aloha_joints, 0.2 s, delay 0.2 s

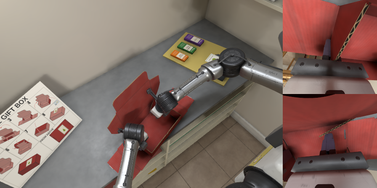R joints 83 -4 -103 81 63 -71 78, 519 155 48, 35 11 -93, 26 -97 -1, 0. L joints 37 58 -47 115 67 -97 61, 427 327 23, -4 -1 -100, 27 -96 0, 3. Torso joints 460. Base. Camera 170 409 880, 49 -26 -83, -57 -82 -8
[0.642, 1.019, -0.824, 2.012, 1.175, -1.686, 1.071, 0.03, 1.447, -0.069, -1.793, 1.420, 1.103, -1.232, 1.358, 0.00, 0.460, 0.000, 0.000, 0.000]

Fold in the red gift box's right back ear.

[0.639, 1.011, -0.829, 1.999, 1.185, -1.691, 1.068, 0.00, 1.457, -0.025, -1.750, 1.453, 1.185, -1.250, 1.305, 0.00, 0.460, 0.000, 0.000, 0.000]
